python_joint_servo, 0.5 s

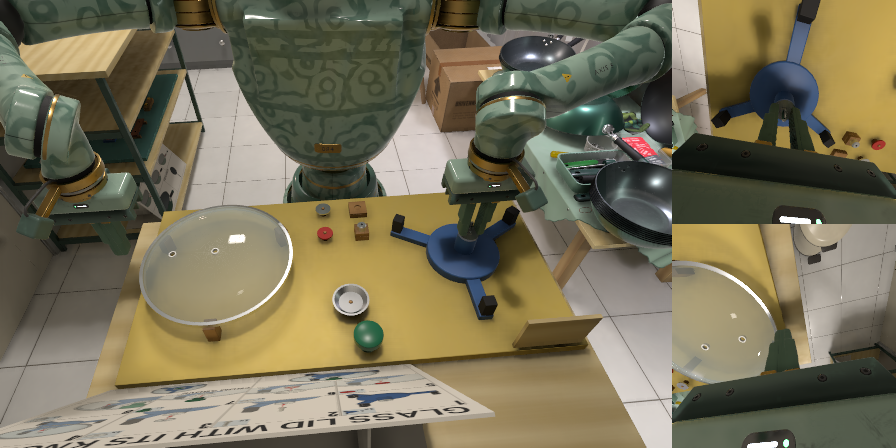R joints 114 54 -104 103 -116 100 -170, 515 -284 106, 1 0 -100, 13 -99 0, 0. L joints 114 58 -106 123 121 -97 101, 439 250 92, 1 0 -100, 14 -99 0, 16. Torso joints 236. Base. Camera 885 70 573, -67 -5 -74, -6 100 -2
right.servo_j([1.983, 0.945, -1.824, 1.804, -2.018, 1.739, -2.971])
right.gripper.move(0.000)
left.servo_j([1.990, 1.012, -1.855, 2.138, 2.111, -1.702, 1.771])
left.gripper.move(0.016)
torso.move(0.236)
base.move(0.000, 0.000, 0.000)

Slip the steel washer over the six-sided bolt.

right.servo_j([1.982, 0.946, -1.824, 1.802, -2.017, 1.738, -2.973])
left.servo_j([2.079, 0.944, -1.841, 2.173, 2.222, -1.743, 1.880])
left.gripper.move(0.018)
